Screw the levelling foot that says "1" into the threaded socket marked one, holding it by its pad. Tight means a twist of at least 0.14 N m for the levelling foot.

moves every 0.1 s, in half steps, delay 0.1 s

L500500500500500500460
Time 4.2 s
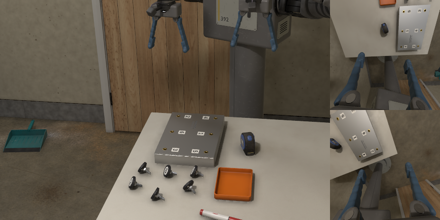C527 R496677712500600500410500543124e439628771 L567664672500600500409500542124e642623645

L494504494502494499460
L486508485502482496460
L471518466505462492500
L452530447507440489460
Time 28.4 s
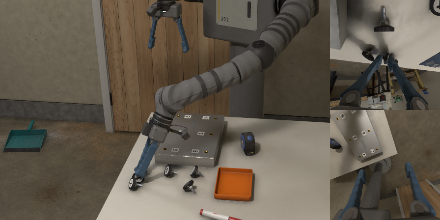C527 R496677712500600500410500543124e439628771 L468741607458587475511477403018e569666659

hold
hold
L500500500500500500489
hold
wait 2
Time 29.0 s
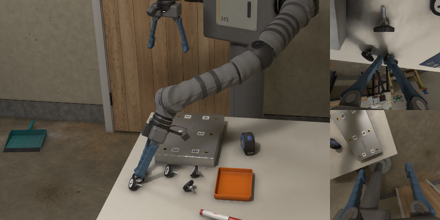C527 R496677712500600500410500543124e439628771 L468741607457587475511477403008e569666659

hold
hold
L497496502500500500497
L494490506
L490476511
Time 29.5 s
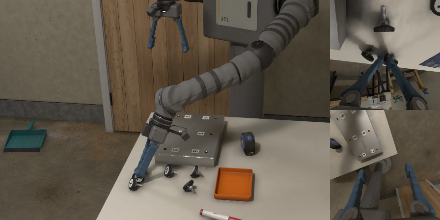C527 R496677712500600500410500543124e439628771 L468741607457587475511477403008e569666659

L489462513
L492444514500504500500
L499430514500510500500
L516434528500530500500
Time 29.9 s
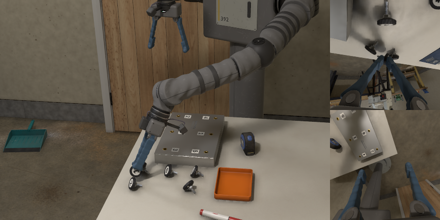C527 R496677712500600500410500543124e439628771 L466735609457587475510477403008e569663658

L534450545500552500500
L551468563500576500500
L561482576500592500500
L568490583500600500500
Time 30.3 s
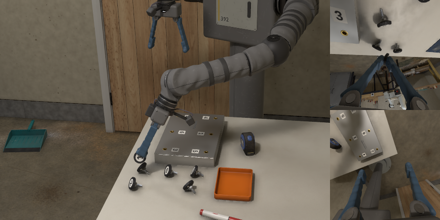C527 R496677712500600500410500543124e439628771 L471727616452587487482476404008e579659651

L572494587502604499500
L573496589503606501500
L573498589503608501500
L575502588503608501500
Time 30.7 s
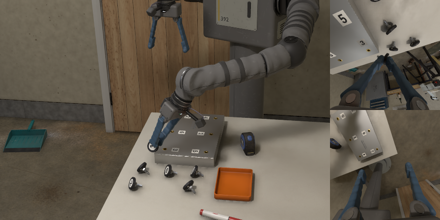C527 R496677712500600500410500543124e439628771 L483726630453587514434476428008e591659646

L575502588502608499500
L577502587502608499500
L576504585503608498500
L574506582503602498500
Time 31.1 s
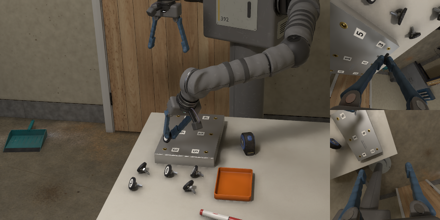C527 R496677712500600500410500543124e439628771 L495726643469587537406476477008e594658645

L568508576503594498500
L552516557502572499500
L536520537502550499500
L518524519
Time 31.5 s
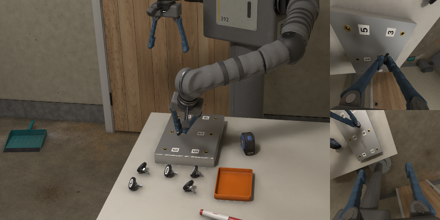C527 R496677712500600500410500543124e439628771 L505728654490587548405477523008e590655646

L510520508
L505514504
hold
hold
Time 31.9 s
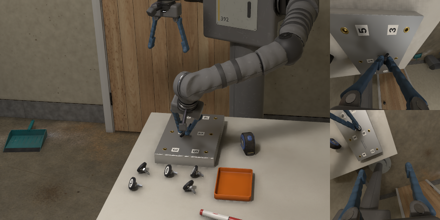C527 R496677712500600500410500543124e439628771 L506731656494587549407477530008e589656646

hold
R500500500500500500460 L500500500500500500510
R500500500500500500460
R500500500500500500460
hold
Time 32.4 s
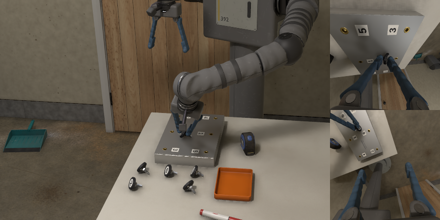C527 R496677712500600500410500543124e439628771 L506731656494587549407477530018e589656646

R500500500500500500460
R500500500500500500470
hold
hold
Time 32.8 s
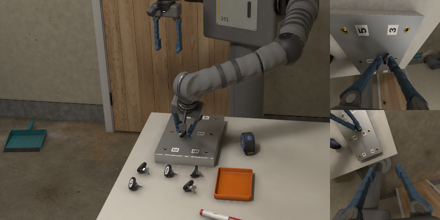C527 R496677712500600500410500543065e439628771 L506731656494587549407477530018e589656646

R499502498 L499498498
R499506491505508497500 L501490495
R499514479512516493500 L502478487
R501530458521532485500 L508458474
R501544439531546477500 L516442460497498499500
